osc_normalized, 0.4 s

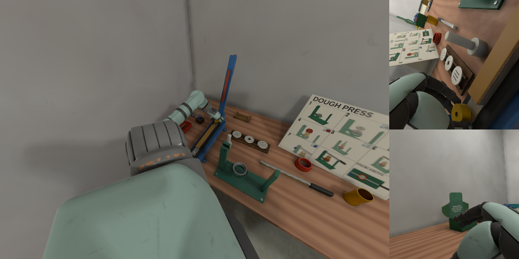R 429 -347 193, 64 60 -47, 76 -48 43, 81, tips 13 -10 103, 18 89 104, 3 90 105. L 358 571 81, 28 22 -93, -61 79 0, 24, tips 13 -22 105, 17 -60 105, 3 -56 105. Base. Head 68 46. Camera 57 76 645, 20 64 -74, 93 -37 -7

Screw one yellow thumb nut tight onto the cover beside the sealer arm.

[0.003, -0.001, -0.002, 0.000, 0.000, 0.000, -1.00, 0.000, 0.000, 0.000, 0.000, 0.000, 0.000, 0.000, 0.000, 0.000, -0.096, -0.025, 0.188, -0.002, 0.016, -0.015, 0.07, 0.000, 0.053, -0.005, 0.000, -0.028, 0.000, 0.000, -0.041, -0.001, 0.000, 0.000, 0.000, 0.000, 0.000]
